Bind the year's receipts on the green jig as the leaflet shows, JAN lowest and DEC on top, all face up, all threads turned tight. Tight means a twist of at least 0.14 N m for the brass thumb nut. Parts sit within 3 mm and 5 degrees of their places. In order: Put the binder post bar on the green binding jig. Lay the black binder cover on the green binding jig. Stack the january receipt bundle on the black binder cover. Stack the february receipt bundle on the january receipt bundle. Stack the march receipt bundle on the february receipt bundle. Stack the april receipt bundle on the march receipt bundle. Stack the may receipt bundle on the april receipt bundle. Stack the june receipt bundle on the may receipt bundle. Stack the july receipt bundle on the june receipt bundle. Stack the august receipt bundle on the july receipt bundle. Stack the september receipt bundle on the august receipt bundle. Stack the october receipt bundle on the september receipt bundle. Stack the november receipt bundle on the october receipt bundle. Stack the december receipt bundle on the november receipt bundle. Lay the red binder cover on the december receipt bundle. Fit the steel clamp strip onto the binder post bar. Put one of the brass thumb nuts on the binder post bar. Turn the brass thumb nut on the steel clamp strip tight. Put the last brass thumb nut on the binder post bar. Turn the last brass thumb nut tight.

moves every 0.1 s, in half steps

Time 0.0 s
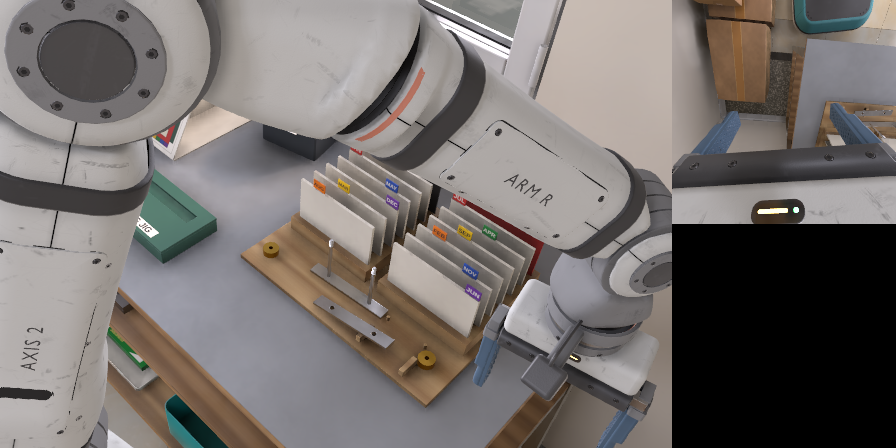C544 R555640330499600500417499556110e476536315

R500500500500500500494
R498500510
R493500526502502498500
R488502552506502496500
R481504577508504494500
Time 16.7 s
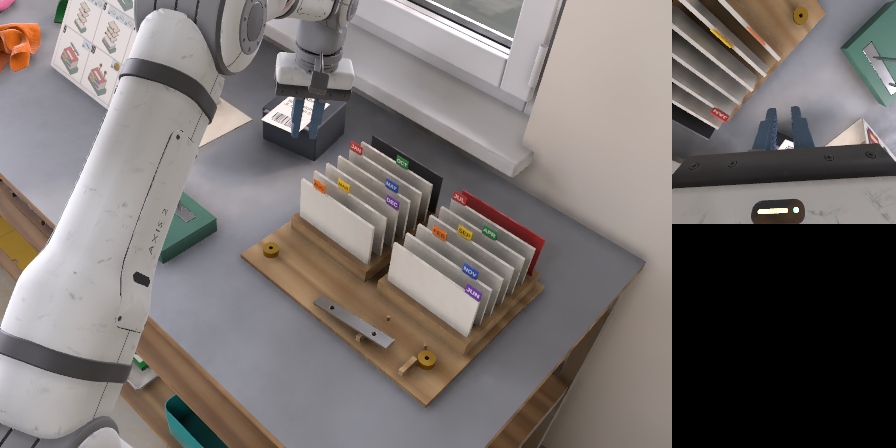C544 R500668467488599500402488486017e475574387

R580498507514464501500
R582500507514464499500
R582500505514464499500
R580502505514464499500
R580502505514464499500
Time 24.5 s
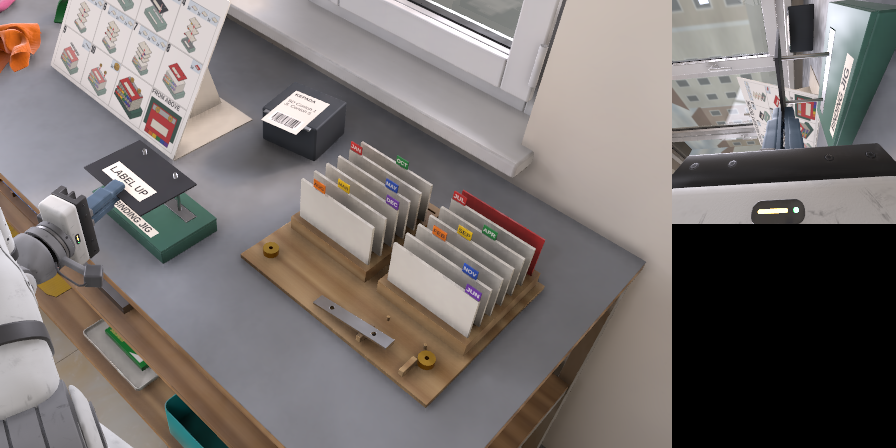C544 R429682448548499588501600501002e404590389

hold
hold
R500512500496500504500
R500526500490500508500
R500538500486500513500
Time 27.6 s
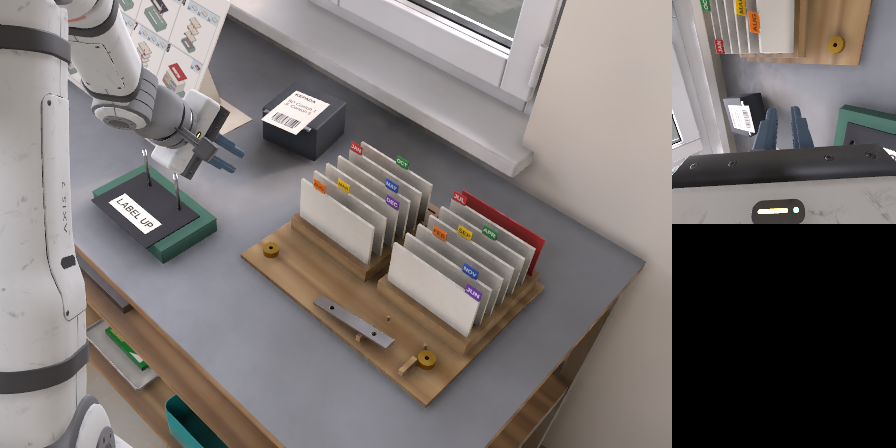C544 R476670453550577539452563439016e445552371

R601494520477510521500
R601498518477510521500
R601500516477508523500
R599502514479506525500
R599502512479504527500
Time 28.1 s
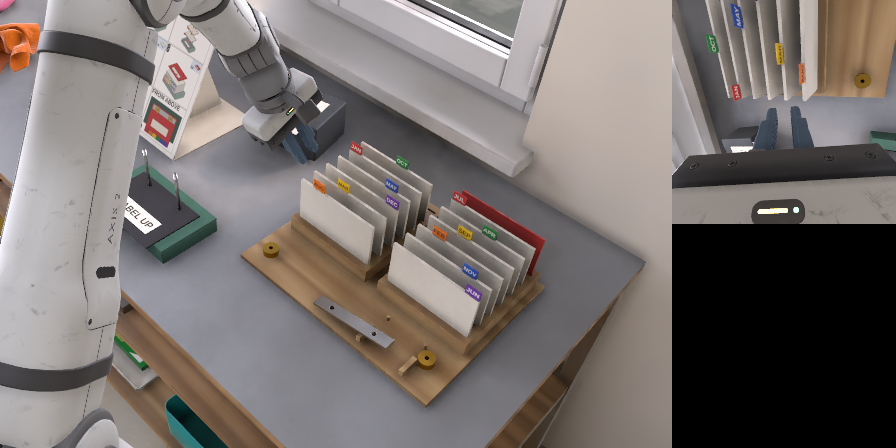C544 R503670457534593517436536433016e463557375

R599502512481502529500
R594502511481500531500
R590502509483498533500
R578502507487496528500
R566504504489496524500
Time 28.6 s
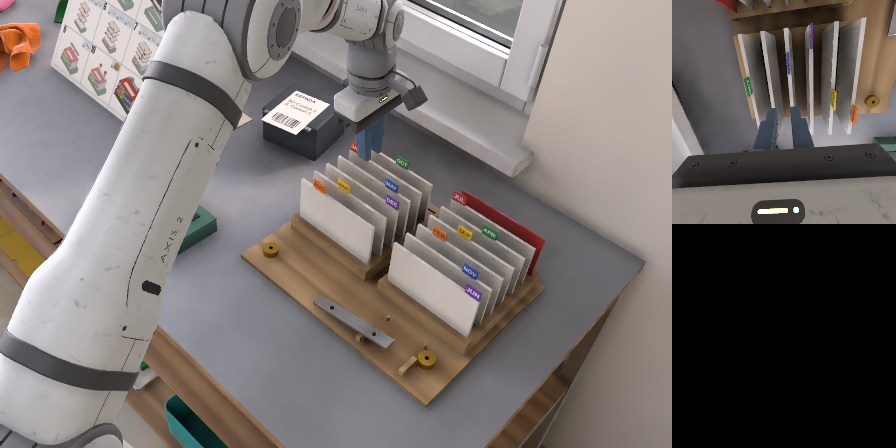C544 R526670459506600503430506428016e483571382

R544506502493498516500
R526508501496498510500
R510506500
hold
R500500500
hold
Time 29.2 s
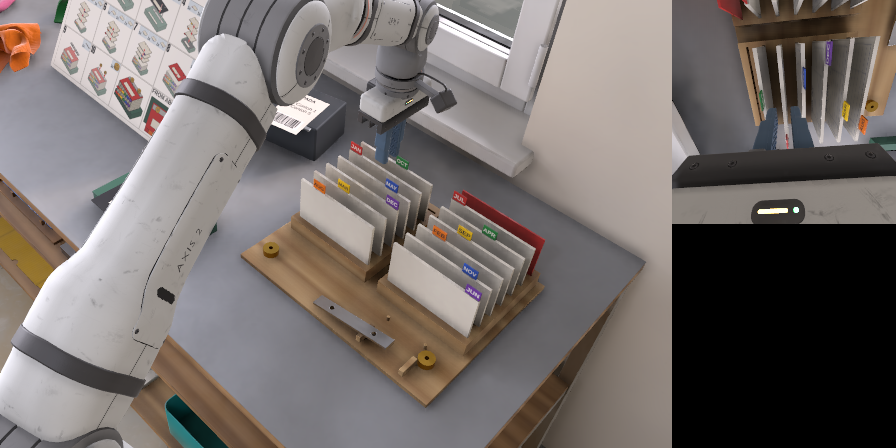C544 R531671460499600500431500428016e489579384

R500500500
R500512500498500500500
R500524500
R500538500
R500544498500502498500
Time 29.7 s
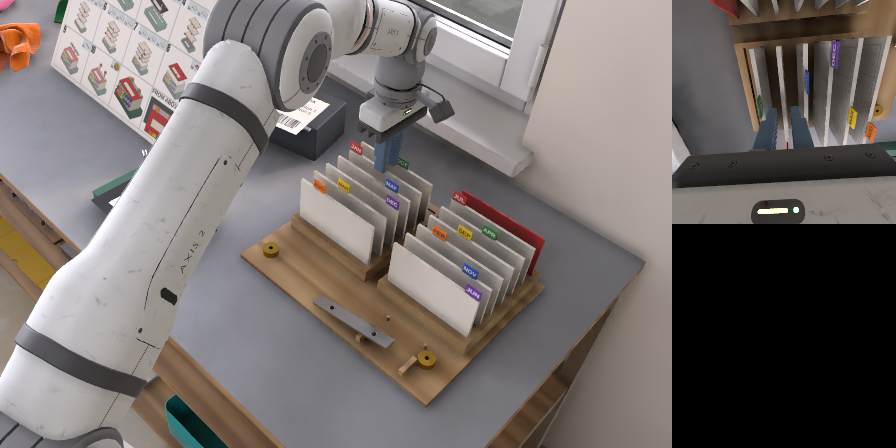C544 R531677460499600499431499428016e490581385

R500538498
R498526500
R500512500
hold
hold
R500498500500500500484
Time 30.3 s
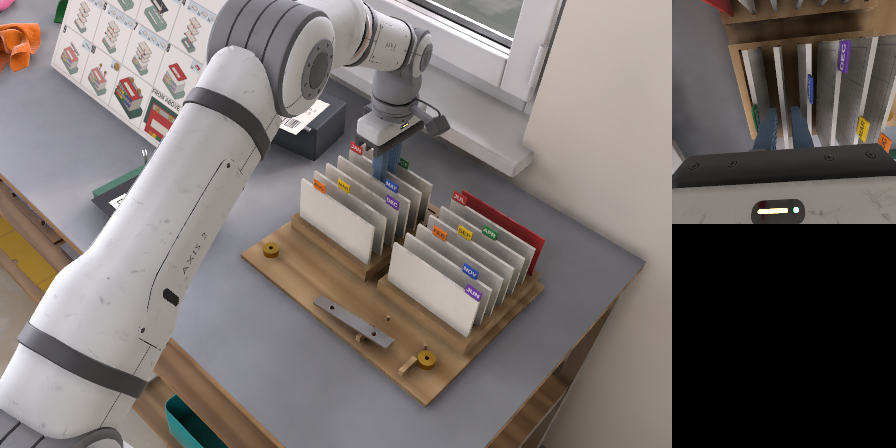C544 R531682460500600499430499428016e490584387

hold
hold
hold
hold
hold
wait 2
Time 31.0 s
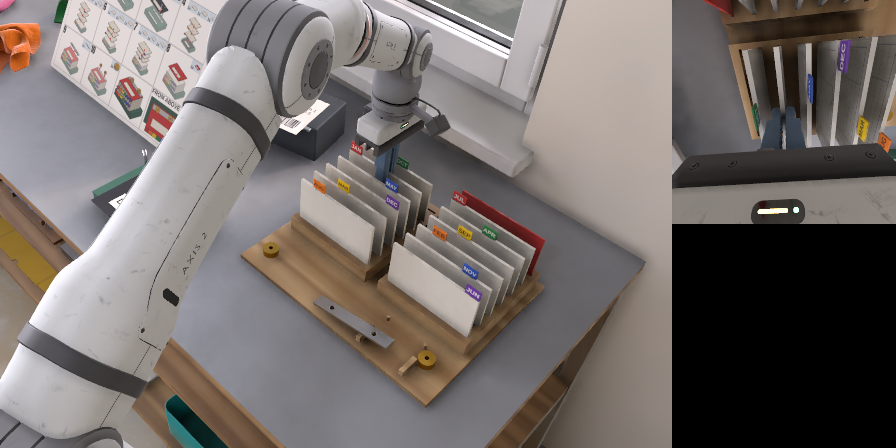C544 R531682460500600499431499428004e490584387

R500478500
R500458500
R498446500
R496450500502500498500
R486452507506500492500
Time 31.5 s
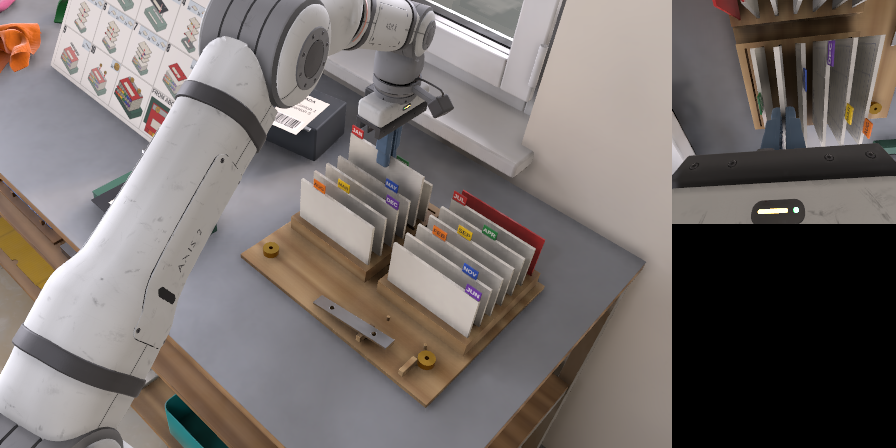C544 R531673460501600500431500428004e489579385

R470452511509500484500
R454450514513500475500
R445450518515502471500
R437452518517502469500
R433454519519502467500
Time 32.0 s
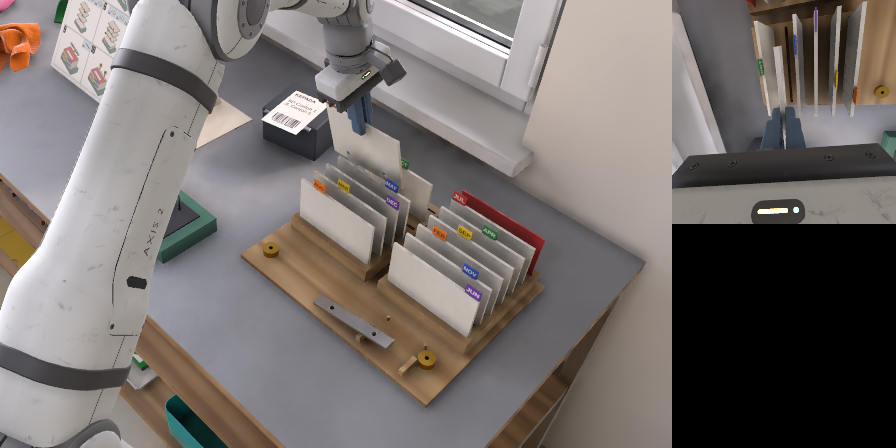C544 R519660464523597511432524430004e475564379

R426460515521500469500
R420466511521500469500
R412478505521500471500
R406488499523498471500
R402498494523498473500
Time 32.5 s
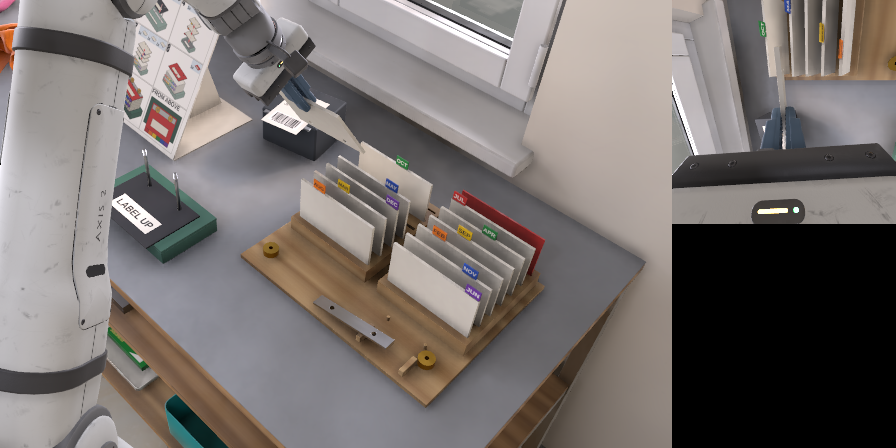C544 R498653466549582529444555438004e457554372

R402508490523498475500
R403516486525498475500
R405520481525498475500
R405524479527498475500
R409530479527496477500
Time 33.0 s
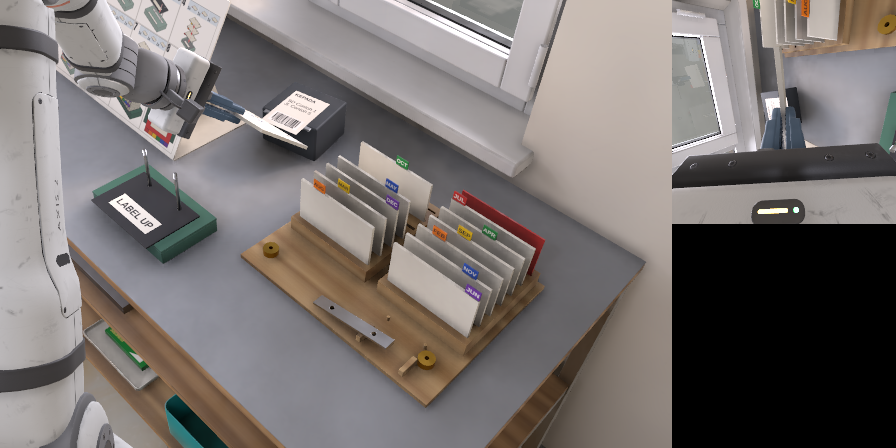C544 R472657462565559547462580453004e440554372

R413532477529496477500
R417532473529494477500
R417532471529494479500
R419530471529494479500
R421526471529494479500
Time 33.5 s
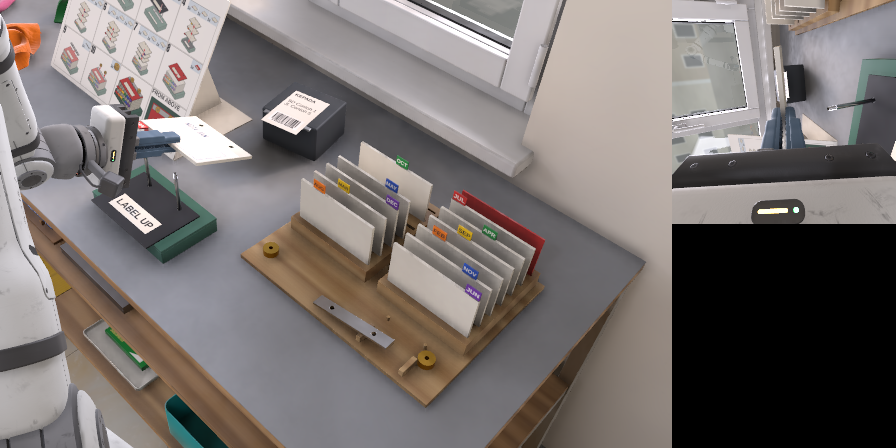C544 R449665455571530563482595475004e421565379

R423524471529494479500
R427524473527494481500
R435524474525494483500
R453524482518496487500
R472524489512498492500
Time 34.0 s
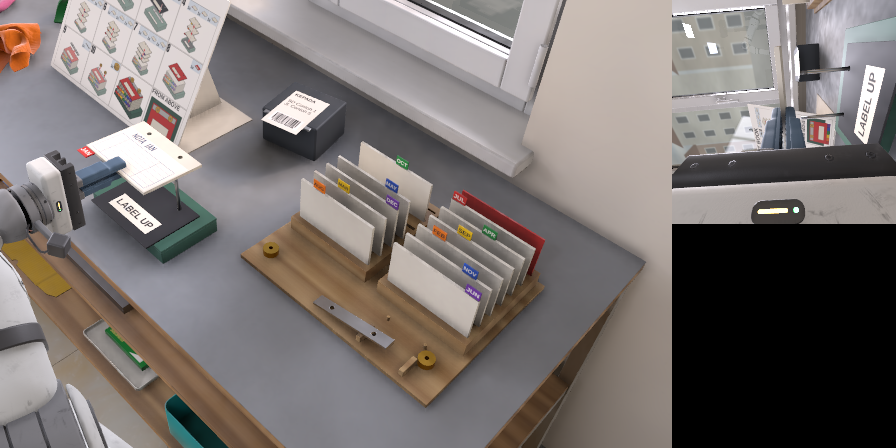C544 R430672448570502571499600498004e403581383

R486522495
R496518498
R500510500
hold
R500500500
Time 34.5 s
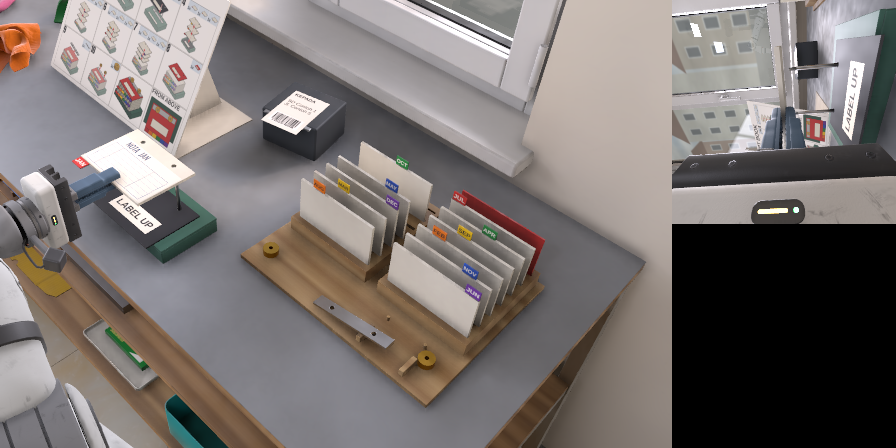C544 R428676448570500571501600500004e400586385

hold
hold
R500508500502500498500
R500516500
R500520500
R500520500
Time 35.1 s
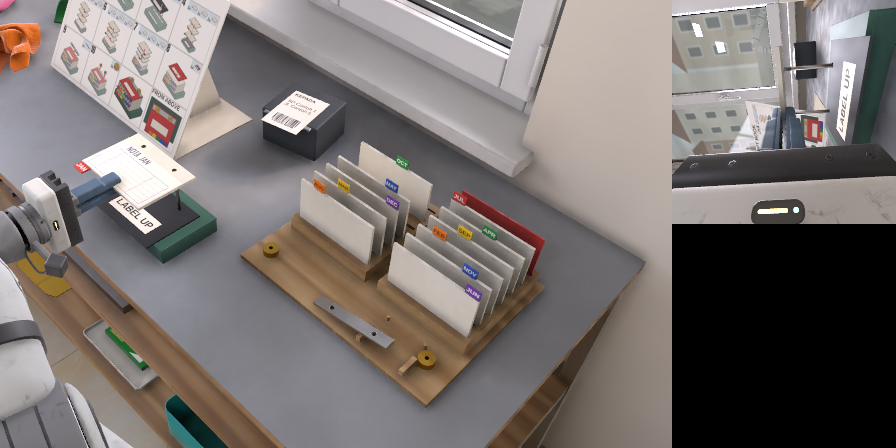C544 R428679448570498571501600501004e399589386

R500520498
R500518500
R500510500
hold
hold
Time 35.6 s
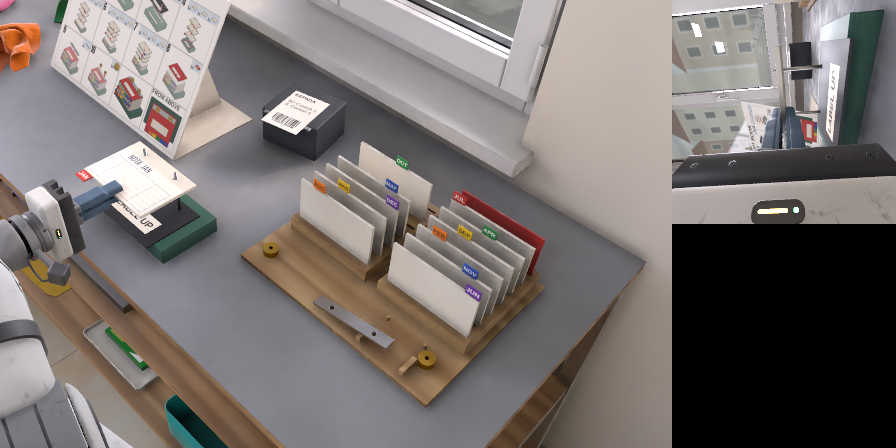C544 R428682448570498571501600501004e398593387

R500512500496500504500
R500526500492500508500
R502538500488500512500
R502542500484500513500
R502538500488500510500
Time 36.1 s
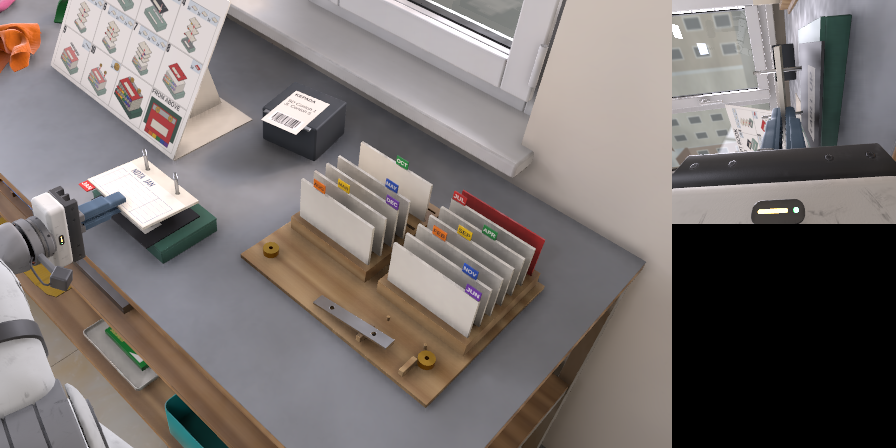C544 R429689448570510571494600493004e399593388

R500528500492500506510
R500514500496500504509
hold
hold
hold
hold
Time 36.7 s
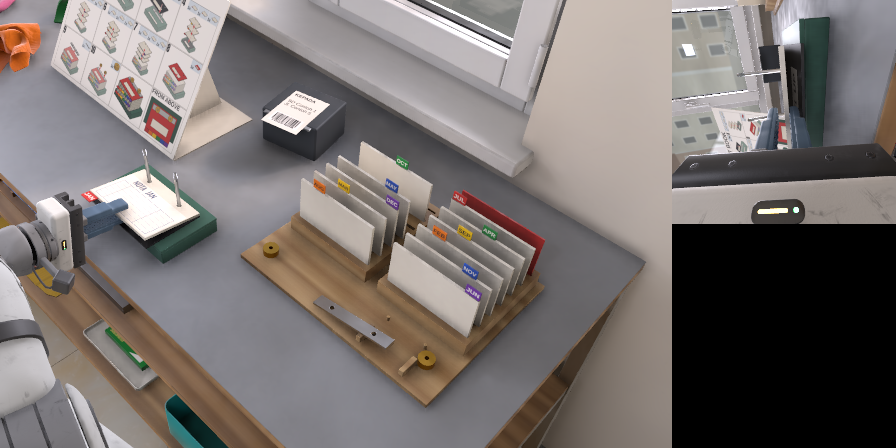C544 R429693448569515571490599489013e399594388

hold
R487496486
R475494473
R475492473
R489490478498500502500
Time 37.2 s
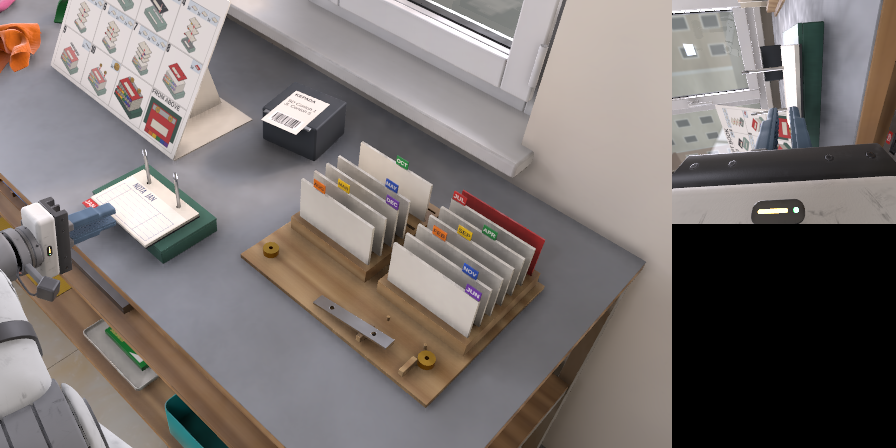C544 R425692443569515571490599489013e395593385

R515484485490502504500
R542474488484504509503
R570468491477506515500
R586462493473508517500
R596458492471510517500
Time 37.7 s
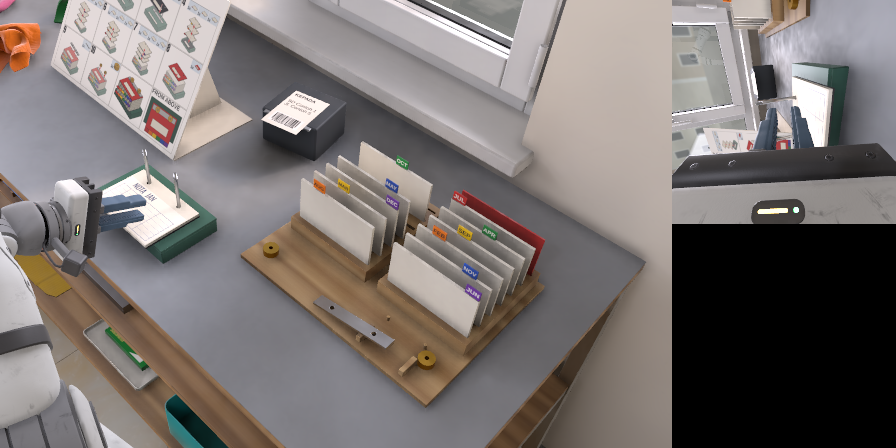C544 R440684441570535562478593472016e408576382

R596460492471508517500
R596462490469508519500
R596462488469508519500
R598464486471508519500
R600468486473508519500
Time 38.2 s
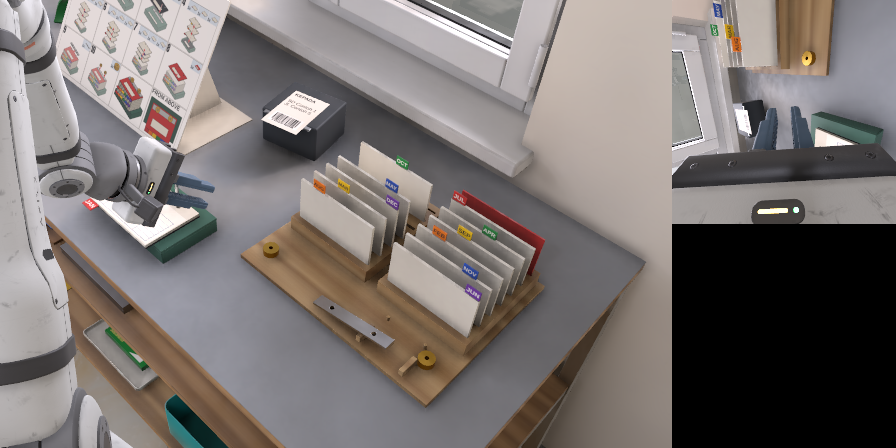C544 R467674438565562544461577450016e433556373

R599474484475506519500
R599478482475506521500
R599482478477506521500
R601484478479504521500
R601488478481504519500
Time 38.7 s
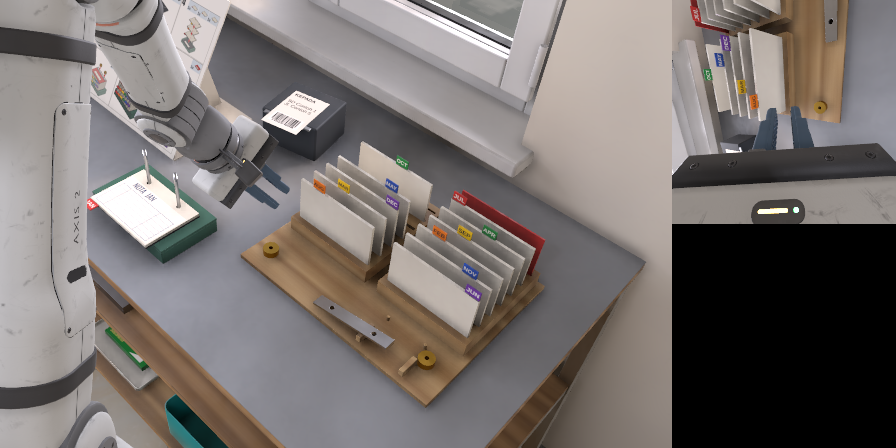C544 R494670432553581525444555438016e453547363

R601492478483504519500
R601496476483504521500
R601498476483504521500
R601502476485502521500
R599504474487502523500
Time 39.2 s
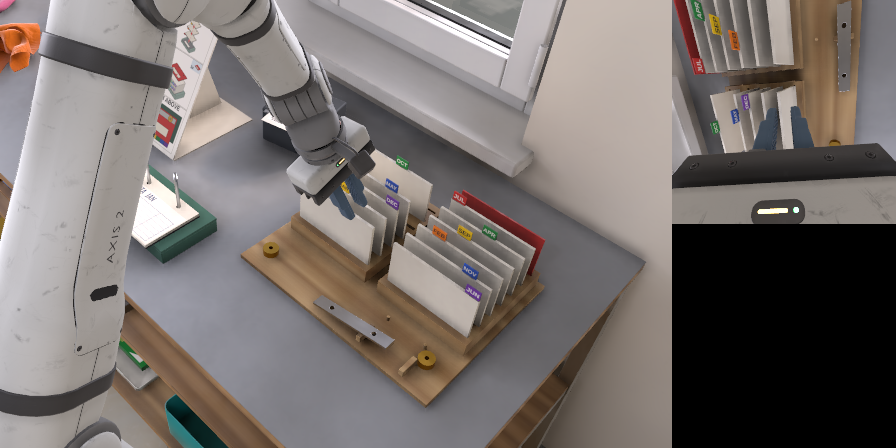C544 R521669426536593510433533433016e470548361

R599504474489500524500
R599502474489498524500
R597502474491496526500
R595500474491494528500
R585500479493494526500
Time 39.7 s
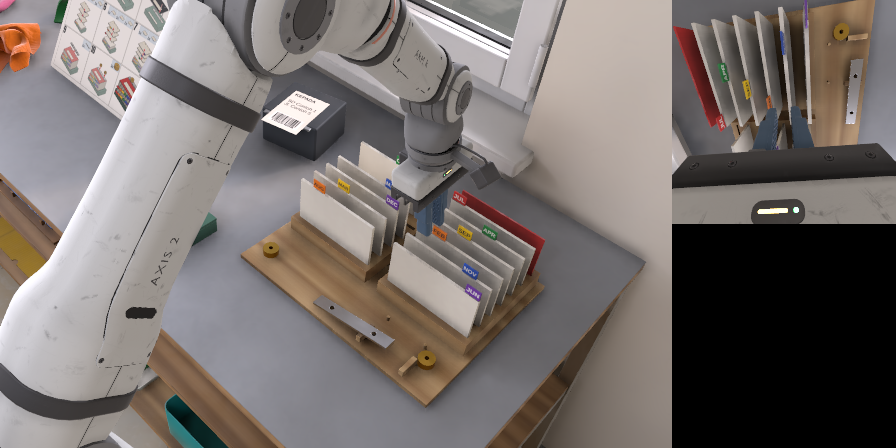C544 R547670419511599502430509429016e489556360

R569504483495496522500
R546508486497496516500
R528508491496498508500
R512504496
R504502500500500500500
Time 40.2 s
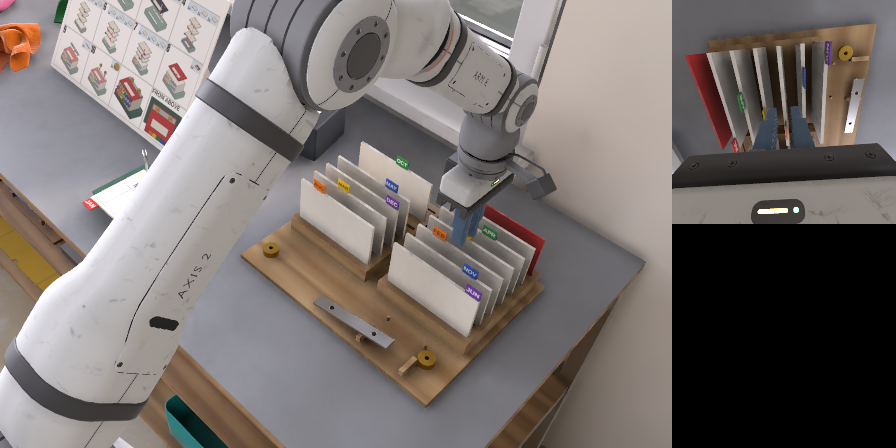C544 R556671417500600499431500428016e499563361

hold
hold
R498512500
R498524500
R500538500
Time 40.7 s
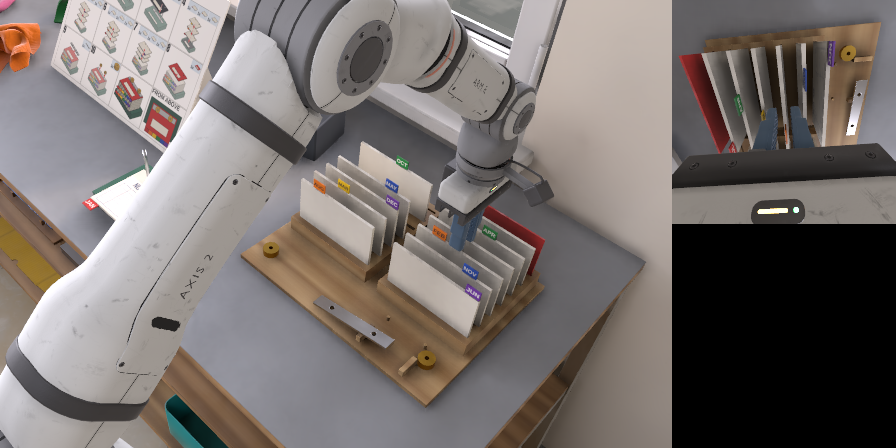C544 R556675417500600500431500428016e500564362

R500544500500500502500
R500538498
R500526500500500500500
R500512500
R500504500
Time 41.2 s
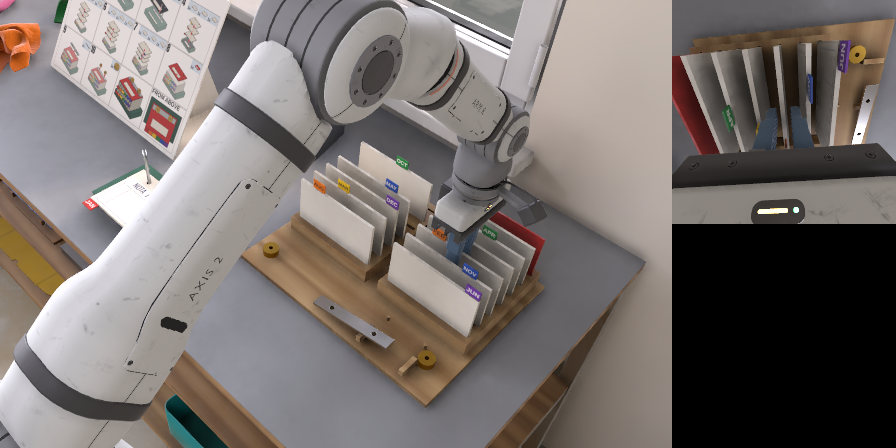C544 R556682417499600500431499428016e503568364

hold
R500500500500500500484
R500498500
hold
hold
